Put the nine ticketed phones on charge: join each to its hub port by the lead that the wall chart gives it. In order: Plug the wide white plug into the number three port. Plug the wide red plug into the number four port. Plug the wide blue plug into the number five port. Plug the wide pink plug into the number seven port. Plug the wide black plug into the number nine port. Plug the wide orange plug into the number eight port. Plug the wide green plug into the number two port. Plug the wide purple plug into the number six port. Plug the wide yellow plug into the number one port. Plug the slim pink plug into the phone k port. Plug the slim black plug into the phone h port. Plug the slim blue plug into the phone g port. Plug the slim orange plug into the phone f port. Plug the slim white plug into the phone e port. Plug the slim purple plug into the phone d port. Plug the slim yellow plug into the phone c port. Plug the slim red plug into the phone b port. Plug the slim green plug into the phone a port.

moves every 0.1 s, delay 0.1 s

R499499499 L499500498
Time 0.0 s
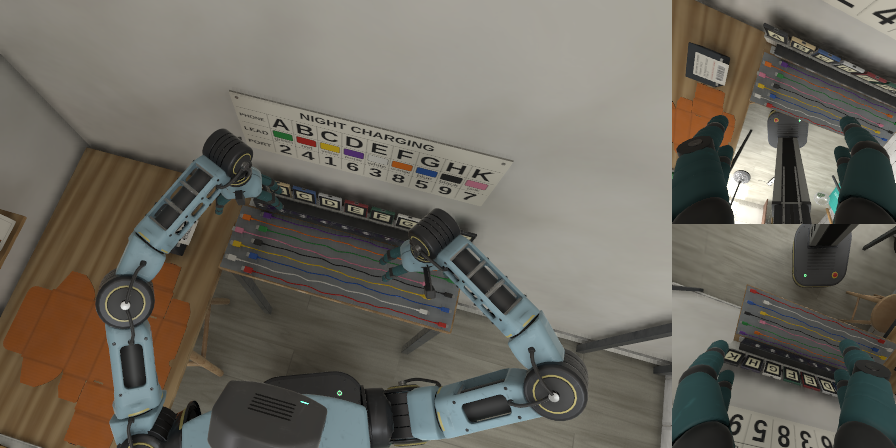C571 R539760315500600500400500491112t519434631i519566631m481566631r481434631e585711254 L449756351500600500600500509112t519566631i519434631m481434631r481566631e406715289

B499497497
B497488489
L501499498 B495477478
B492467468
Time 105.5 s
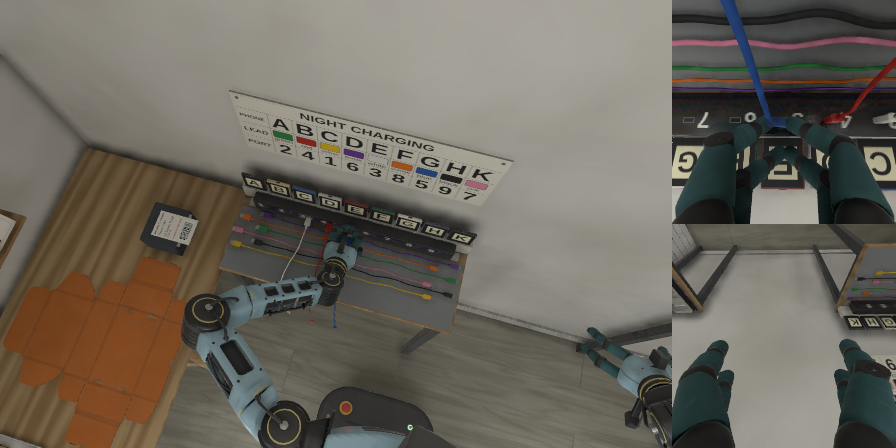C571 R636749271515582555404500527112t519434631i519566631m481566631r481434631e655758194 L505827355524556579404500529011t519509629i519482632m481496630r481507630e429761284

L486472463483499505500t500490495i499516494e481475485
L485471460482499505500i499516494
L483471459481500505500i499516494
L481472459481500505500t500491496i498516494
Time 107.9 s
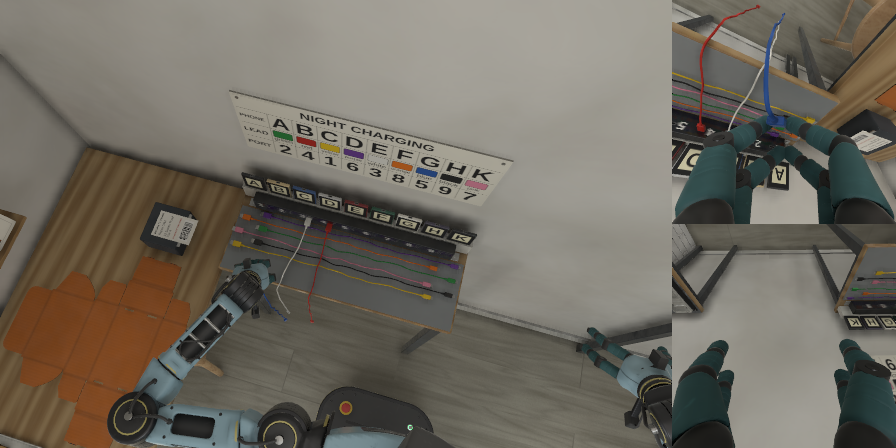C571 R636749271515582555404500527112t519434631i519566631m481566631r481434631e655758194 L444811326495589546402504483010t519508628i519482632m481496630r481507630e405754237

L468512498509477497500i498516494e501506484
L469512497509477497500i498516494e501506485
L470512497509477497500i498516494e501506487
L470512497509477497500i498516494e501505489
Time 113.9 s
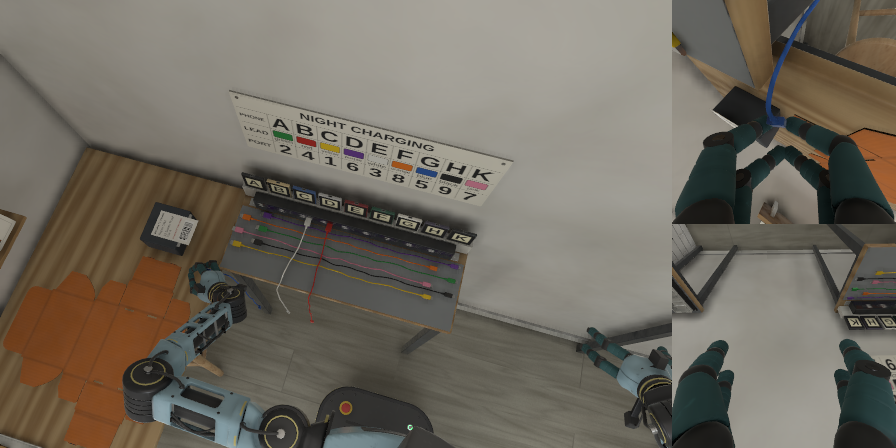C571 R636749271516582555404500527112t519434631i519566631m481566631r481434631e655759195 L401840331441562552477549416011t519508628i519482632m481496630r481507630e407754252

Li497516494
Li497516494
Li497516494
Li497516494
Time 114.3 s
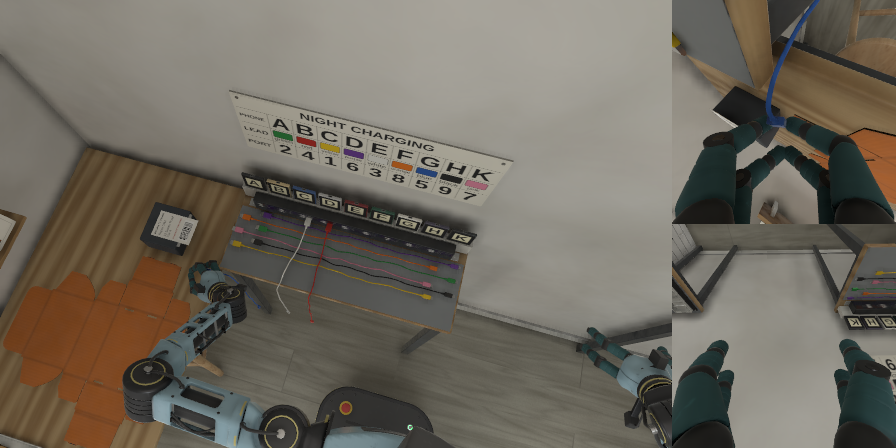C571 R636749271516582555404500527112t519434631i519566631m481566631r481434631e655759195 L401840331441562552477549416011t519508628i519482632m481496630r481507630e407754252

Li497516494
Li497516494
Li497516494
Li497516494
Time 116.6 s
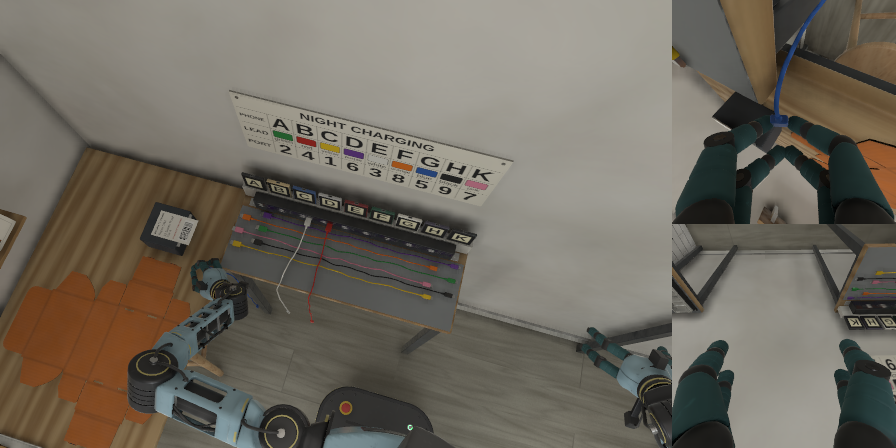C571 R636749271516582555404500527112t519434631i519566631m481566631r481434631e655759195 L402842333442562552477549416012t519511630i519482632m481495631r481507631e409754256

Lt500498499i499506498
L501501500i499506498
hold
hold
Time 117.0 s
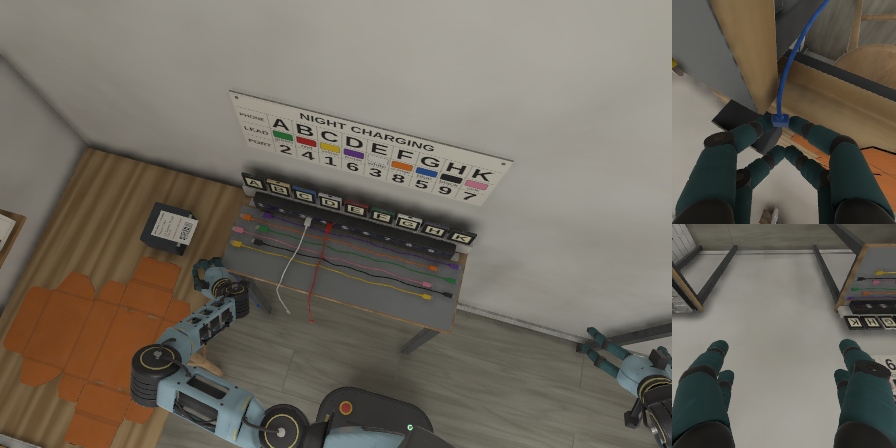C571 R636749271516582555404500527112t519434631i519566631m481566631r481434631e655759195 L403844334442562552477549416013t519511630i519483632m481495631r481508630e410754259

hold
hold
hold
hold
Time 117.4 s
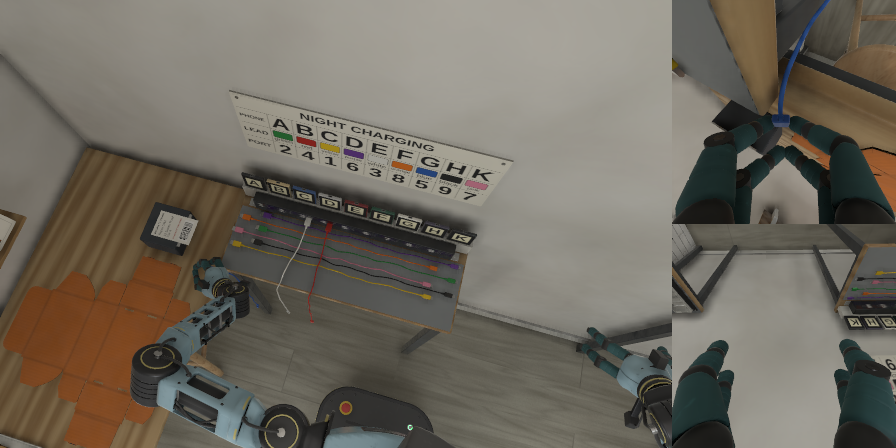C571 R636749271516582555404500527112t519434631i519566631m481566631r481434631e655759195 L403844334442562552477549416013t519512630i519483632m481495631r481508630e410754259

hold
hold
hold
hold
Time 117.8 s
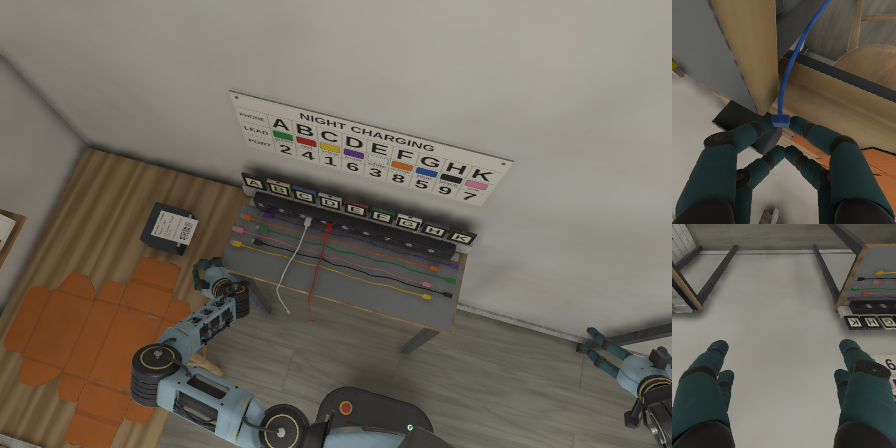C571 R636749271516582555404500527112t519434631i519566631m481566631r481434631e655759195 L403844334442562552477549416013t519512630i519483632m481495631r481508630e410754259

hold
hold
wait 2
L501499500
L502499501
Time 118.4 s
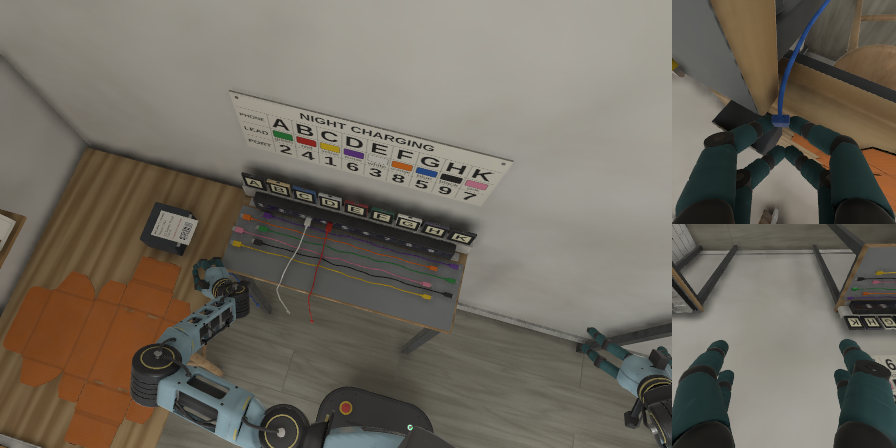C571 R636749271516582555404500527112t519434631i519566631m481566631r481434631e655759195 L403844334442562552477549416013t519512630i519483632m481495631r481508630e410754259

L503499502
L503498502
L503498502499500500500
L504498502
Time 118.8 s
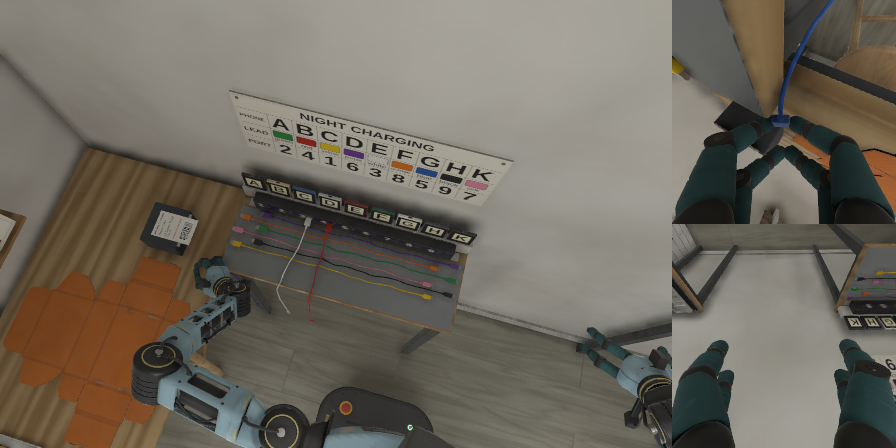C571 R636749271516582555404500527112t519434631i519566631m481566631r481434631e655759195 L404844335442562552477549416013t519512630i519483632m481495631r481508630e410754260

L504498501
L504499500
L505499498
L505499498
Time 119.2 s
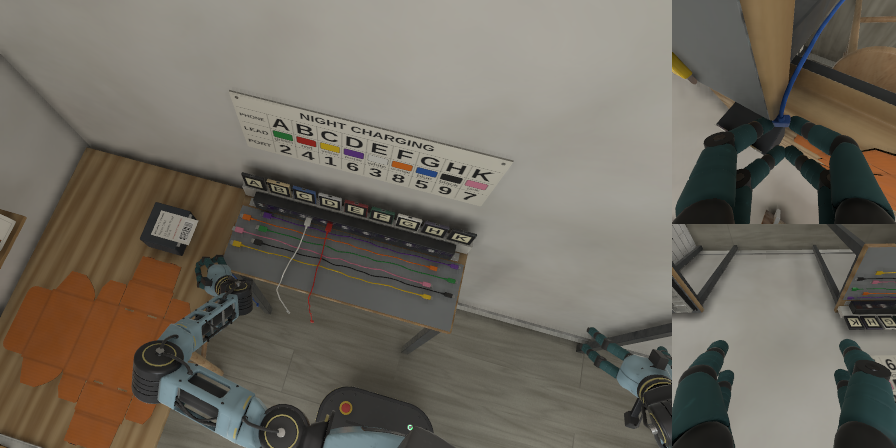C571 R636749271516582555404500527112t519434631i519566631m481566631r481434631e655759195 L405843336442563552477548415013t519512630i519483632m481495631r481508630e410754260

L505499498
L505499498
L506498498
L506498498
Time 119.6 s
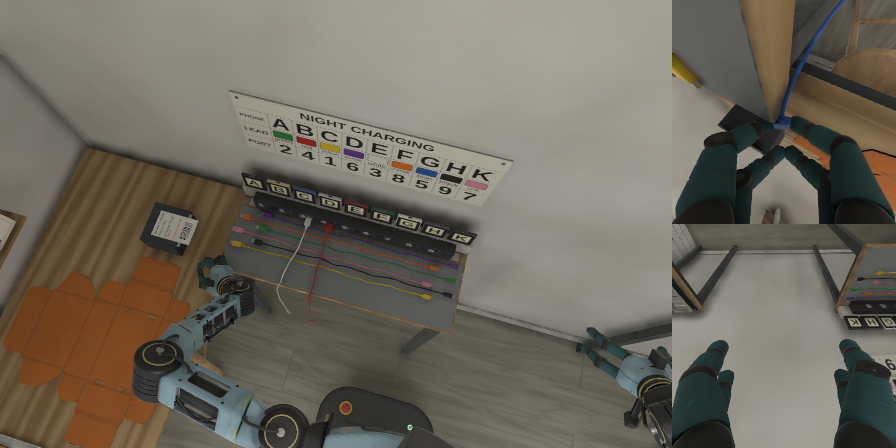C571 R636749271516582555404500527112t519434631i519566631m481566631r481434631e655759195 L406843335442563552477548415013t519512630i519483631m481495631r481508630e410754261

L505498498
L505499498
L504499498
hold
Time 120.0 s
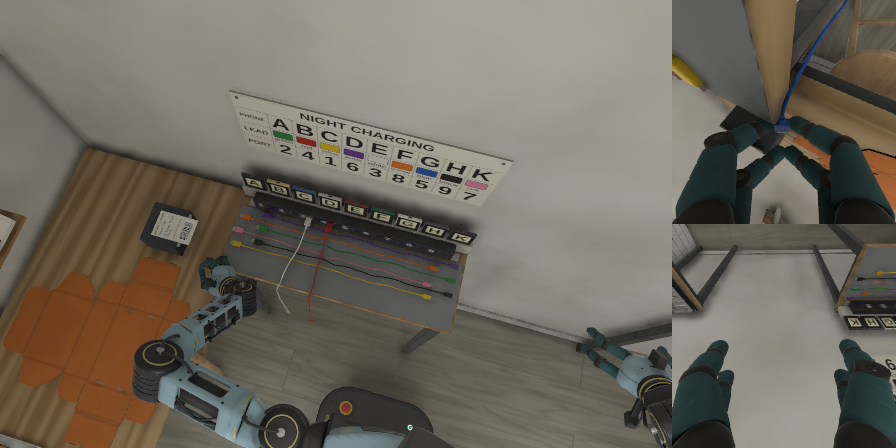C571 R636749271516582555404500527112t519434631i519566631m481566631r481434631e655759195 L408843335442563552477548415013t519512630i519484631m481495631r481508630e410754261

hold
hold
hold
hold
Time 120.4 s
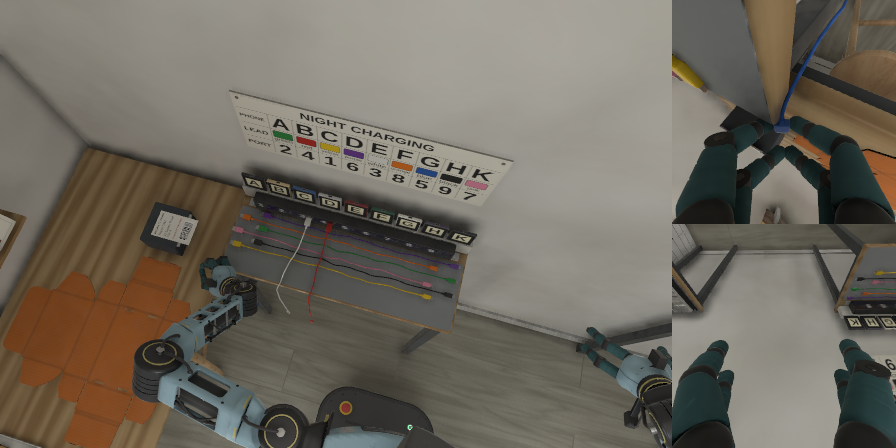C571 R636749271516582555404500527112t519434631i519566631m481566631r481434631e655759195 L408843335442563551477548415013t519512630i519484631m481495631r481508630e411754261

L502499499
hold
Lt500493498i499507498m500507497r500492497
L500499499t500492497i499507498m500508496
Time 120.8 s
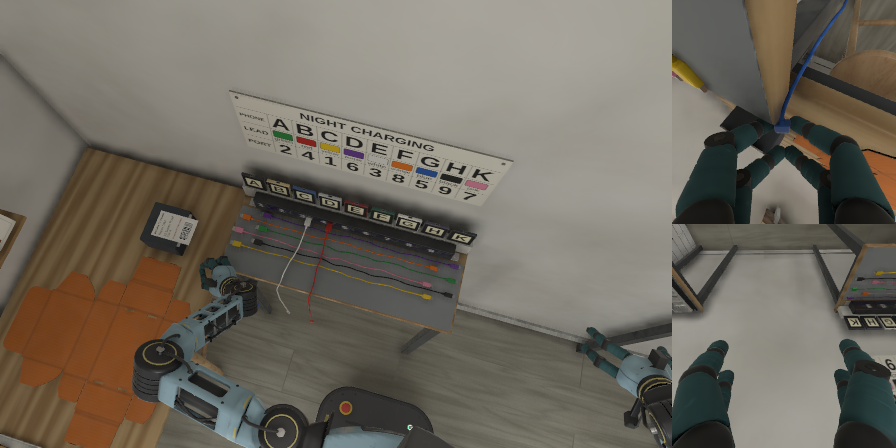C571 R636749271516582555404500527112t519434631i519566631m481566631r481434631e655759195 L408843335442563551478548415013t519512630i519484631m481495631r481508630e411754261

L499499499i499507498m500509496r500491496
L498499498i499508497
L497498496i499508497
L497498493t500495498i499507498m500507497r500493497
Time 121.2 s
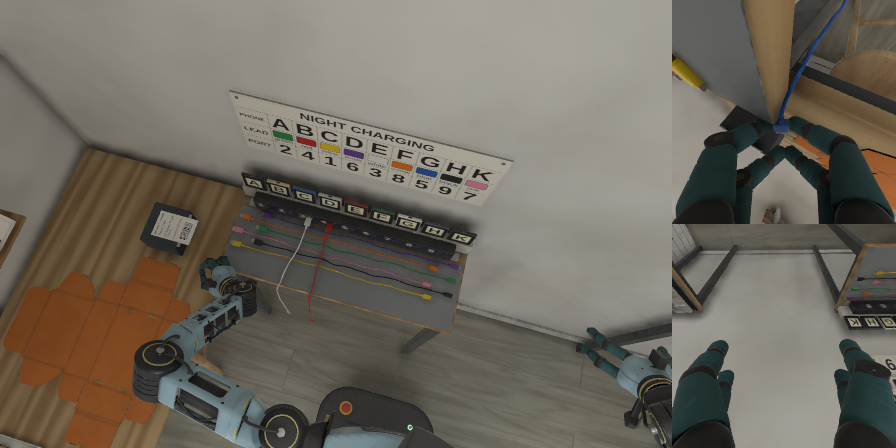C571 R636749271516582555404500527112t519434631i519566631m481566631r481434631e655759194 L408843335442563552477548415012t519511630i519483632m481495630r481507630e410754261

L497495490500501499500t500495498i499507498
L498492487499503500500i499508498
L500487487497507500500i499508498
L503482487494511501500e490494470
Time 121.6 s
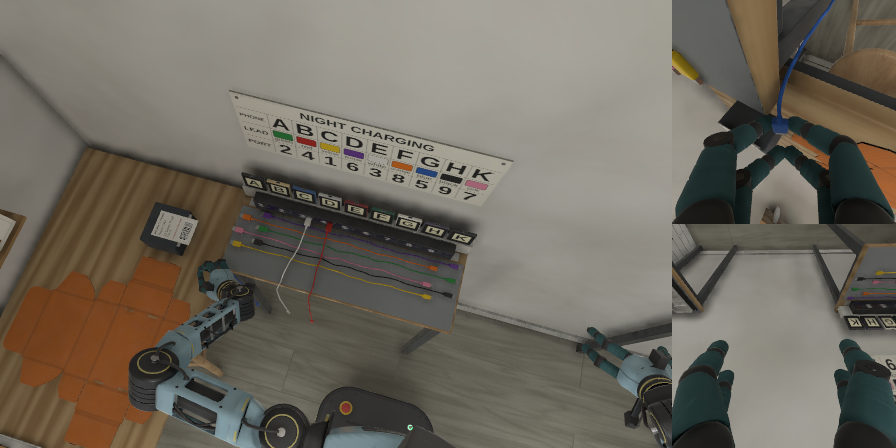C571 R636749271516582555404500527112t519434631i519566631m481566631r481434631e655759194 L407841332443563552476548416012t519510630i519482632m481495631r481507630e409754257

L505478489491515501500t500494498i499509497m500508496e490492467
L508475490489518501500i499509497r500492496
L511473491488520501500i499509497
L513471491488521501500i499509497
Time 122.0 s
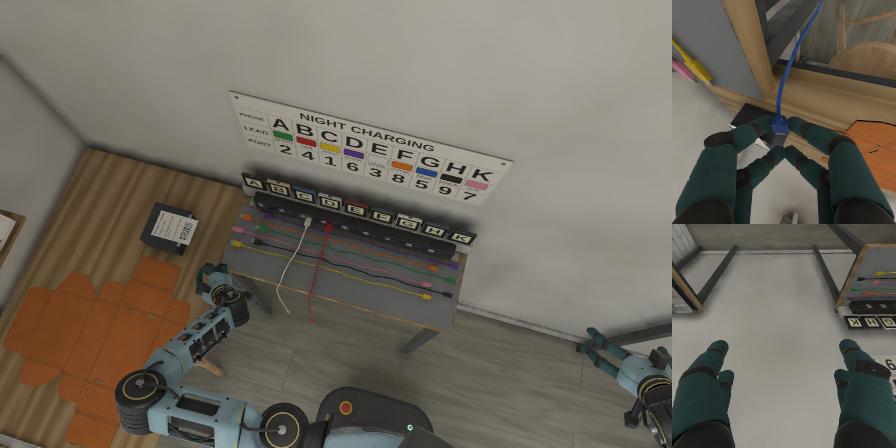C571 R636749271516582555404500527112t519434631i519566631m481566631r481434631e655759195 L408836329450568554464541416012t519510630i519482632m481495630r481507630e406752246

L516472491488522501500
L518473492488523502500
L521476493489523502500
L523478495489523502500
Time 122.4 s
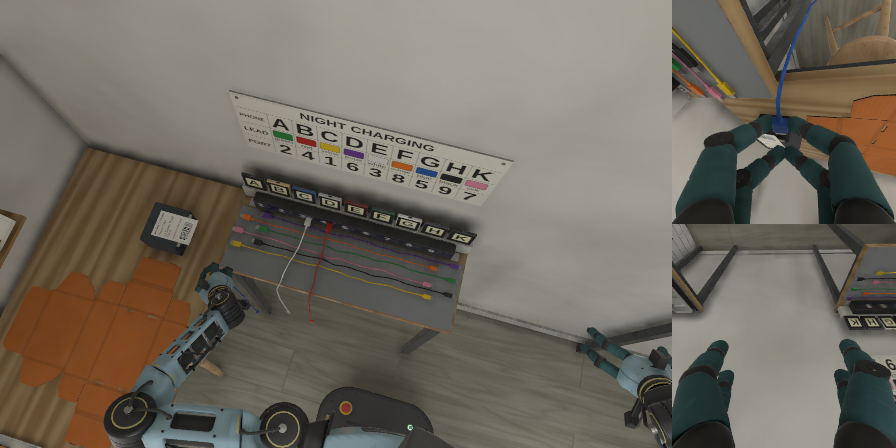C571 R636749271516582555404500527112t519434631i519566631m481566631r481434631e655758194 L414826326463575555442527423012t519510630i519482632m481495630r481507630e405749236

L526481497490523503500
L528483500491523503500i499509497
L529484501491524503500i499509497
L530485501491524503500i499509497
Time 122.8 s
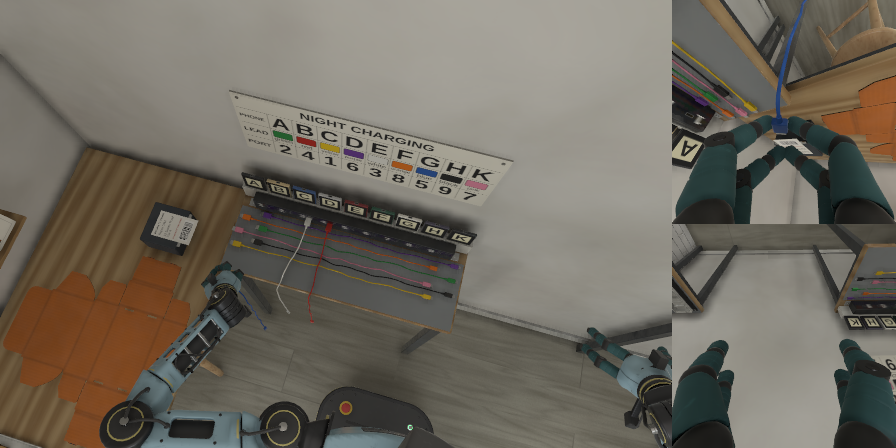C571 R636749271516582555404500527112t519434631i519566631m481566631r481434631e655758194 L423821325474580554424517438012t519510630i519482632m481495630r481507630e405746233

L531485500491524503500i499509497
L532485500491524503500i499509497e500501506
L532485500491523503500i499509497
L533485500492523503500i499509497
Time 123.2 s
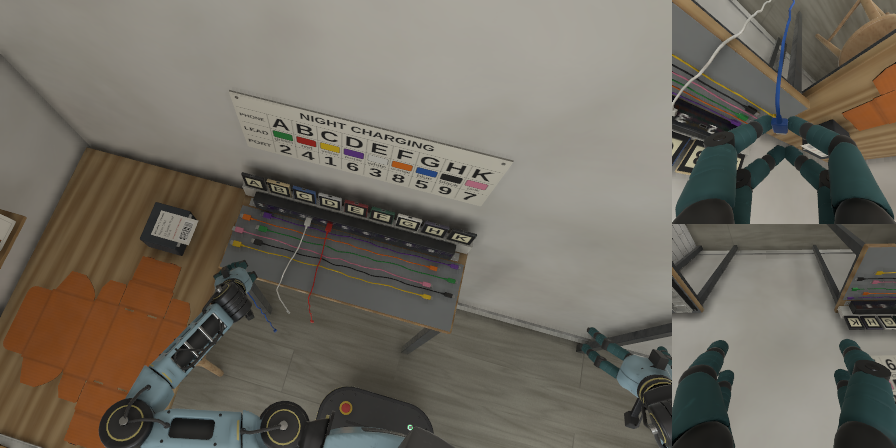C571 R636749271516582555404500527112t519434631i519566631m481566631r481434631e655758194 L433816325485585551409509459012t519510630i519482632m481495630r481507630e405745234

L534485499491523503500i499509497
L536485499491524503500i499509497
L537486498492523503500i499509497
L539487497493522502500i499509497
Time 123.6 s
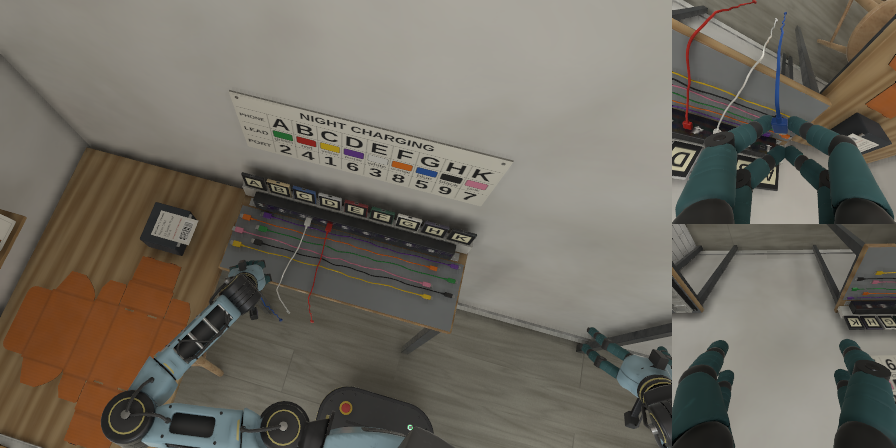C571 R636749271516582555404500527112t519434631i519566631m481566631r481434631e655758194 L444812325494589545402502482012t519510630i519482632m481495630r481507630e405746238

L541488495494519502500i499509497
L543489493496517501500i499509497
L545490491497514500500i499509497
L547492490499512500500i499509497
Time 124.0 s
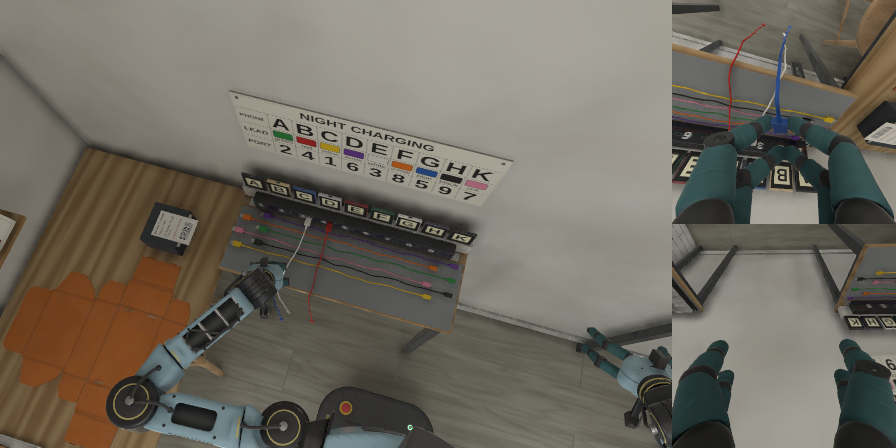C571 R636749271516582555404500527112t519434631i519566631m481566631r481434631e655758194 L457808324501592540400500503012t519510630i519482632m481495630r481507630e406747245

L548492489499511500500i499509497
L548493489500511500500i499509497
L547493489500510500500i499509497
L545493490501510499500i499509497
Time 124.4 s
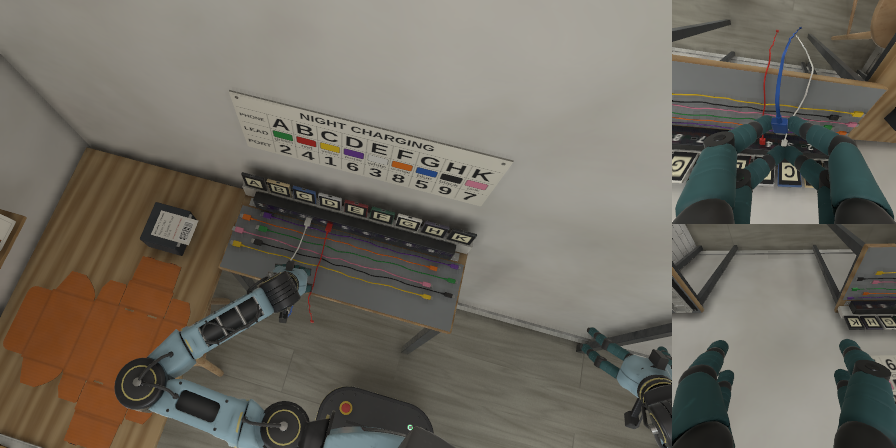C571 R636749271516582555404500527112t519434631i519566631m481566631r481434631e655758194 L473806321505592538401499516012t519510630i519482632m481495630r481507630e408749254

L542495493502509499500i499509497
L539498498503508498500i499509497
L535503505506506498500i499509497e514505528
L532508512509504497500i499509497
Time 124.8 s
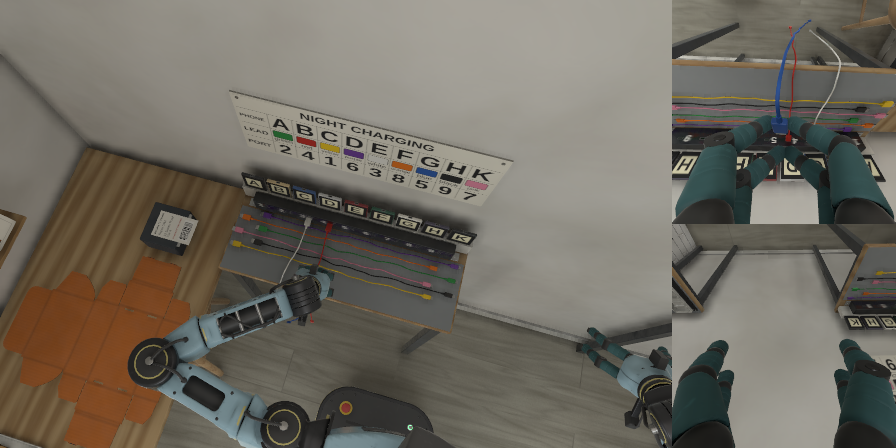C571 R636749271516582555404500527112t519434631i519566631m481566631r481434631e655758194 L486804319510591540403500525012t519510630i519482632m481495630r481507630e411751263

L529514520512502496500i499509497
L525520525515501496500i499509497
L521525530517500495500i499509497
L517528532518500495500i499509497
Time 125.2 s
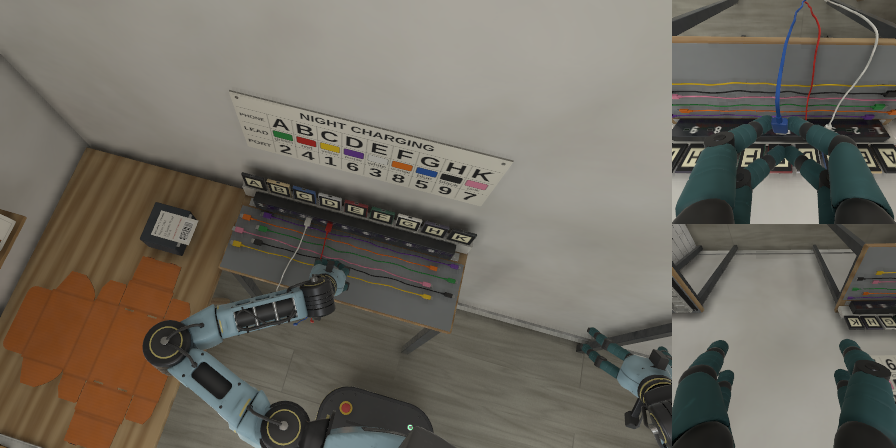C571 R636749271516582555404500527112t519434631i519566631m481566631r481434631e655759195 L496809326514585551404499527012t519510630i519482632m481495630r481507630e416754271

L514529533518500494500i499509497
L511530534517500495500i499509497
L510531535517500495500i499509497
L509532535517501495500i499509497
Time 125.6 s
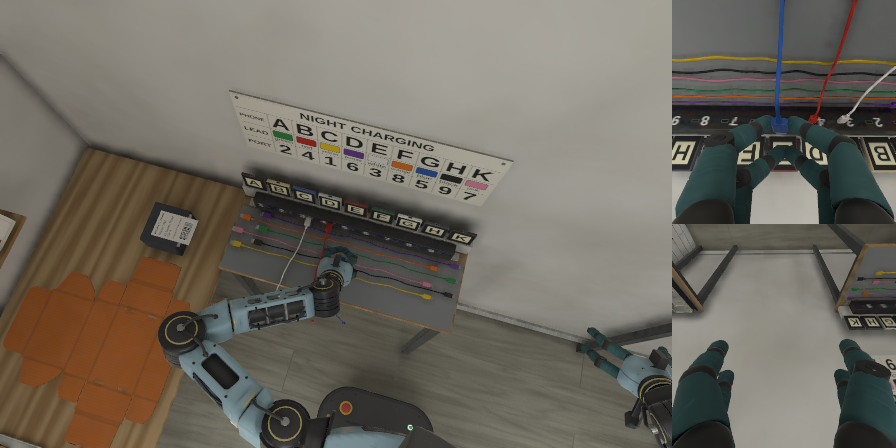C571 R636749271516582555404500527112t519434631i519566631m481566631r481434631e655759195 L500817336517575564404500527012t519510630i519482632m481495630r481507630e420759276

L508531533516501495500i499509497e516519512
L507529530515501496500i499509497
L506523525512500497500i499509497
L504518518509500497500i499509497
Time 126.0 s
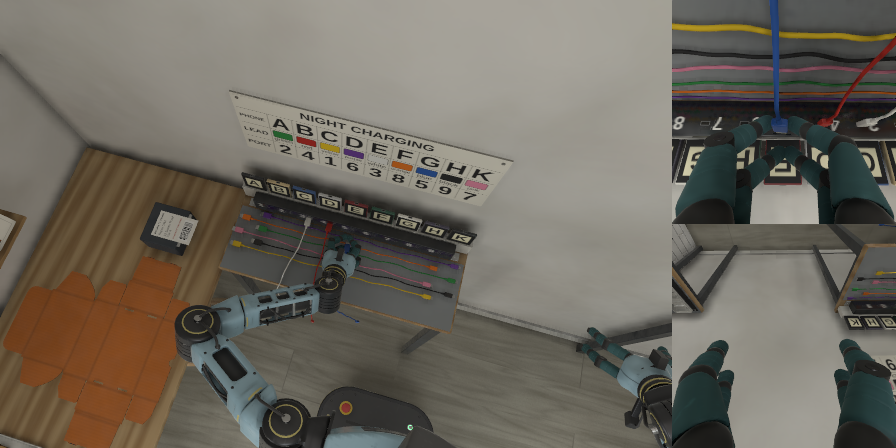C571 R636749271515582555404500527112t519434631i519566631m481566631r481434631e655759195 L504827349521561577404500527012t519510630i519482632m481495630r481507630e425765280

L501511511506500498500i499509497
Li499509497
L499502502i499509497
Li499509497
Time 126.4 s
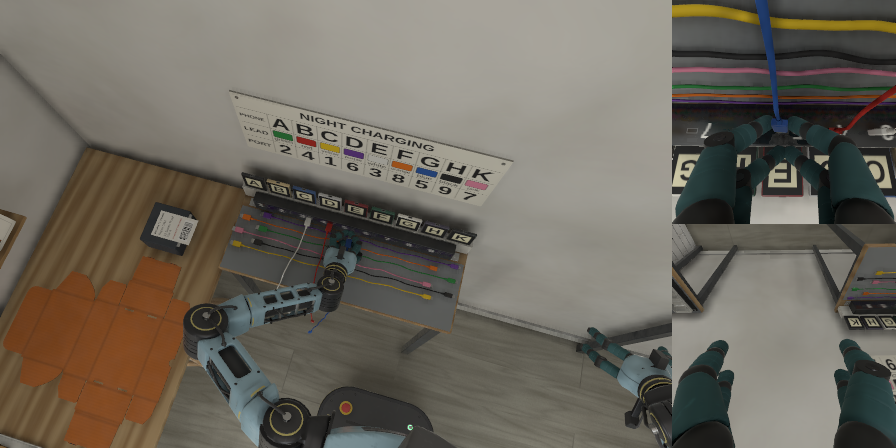C571 R636749271515582555404500527112t519434631i519566631m481566631r481434631e655759195 L505831353523555580404500527012t519510630i519482632m481495630r481507630e428769281

Li499509497
Li499509497
Li499509497
Li499509497
